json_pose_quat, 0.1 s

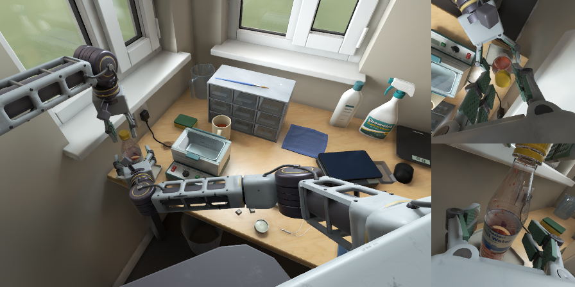R 688 57 103, 96 9 -27, 9 -100 -1, 92. L 693 59 225, 0 1 -100, 0 100 1, 46. Camera 102 -28 733, 63 -24 -73, -36 -93 0
{"right": {"position": [0.688, 0.057, 0.103], "rotation": [0.029, -0.795, -0.034, -0.605], "gripper": 0.092}, "left": {"position": [0.693, 0.059, 0.225], "rotation": [0.002, 0.001, 1.000, 0.006], "gripper": 0.046}}

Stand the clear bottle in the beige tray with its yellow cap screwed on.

{"right": {"position": [0.679, 0.056, 0.107]}, "left": {"position": [0.693, 0.058, 0.235], "gripper": 0.066}}
